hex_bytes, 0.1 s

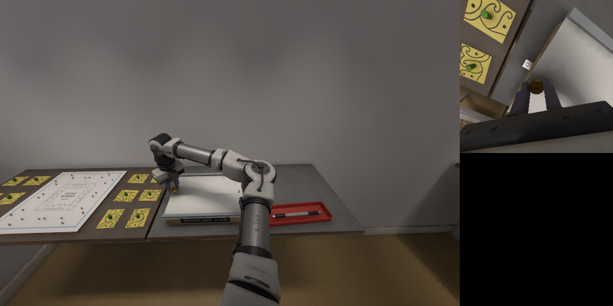R -247 495 481, 0 100 0, 69 1 72, 25. Base. Camera 589, 0 54 84, 100 0 0

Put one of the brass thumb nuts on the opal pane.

80D7FC815800800800FFF800800800
